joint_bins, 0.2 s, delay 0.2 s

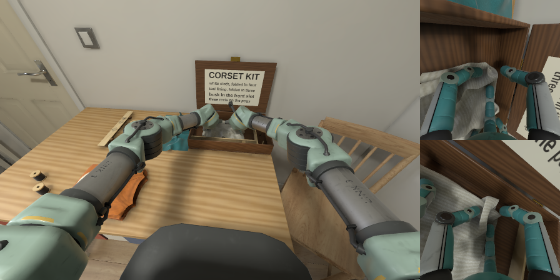R joints 82 2 -107 39 -137 46 -40, 812 -59 36, 74 2 -67, 3 -100 1, 39, tips 0 -29 146, 25 15 146, -21 12 145. L joints 79 6 -97 43 -149 52 79, 811 85 36, 74 2 -67, 57 52 64, 39, tips 0 30 147, 21 -12 145, -25 -15 147. Torso joints 313. Base. Camera 110 9 553, 73 8 -68, 11 -99 0

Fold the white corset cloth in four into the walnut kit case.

129 128 128 129 128 129 128 81 128 128 128 128 128 128 127 129 129 128 128 128 127 129 128 127 87 128 127 128 129 127 129 129 129 128 128 128 128 128
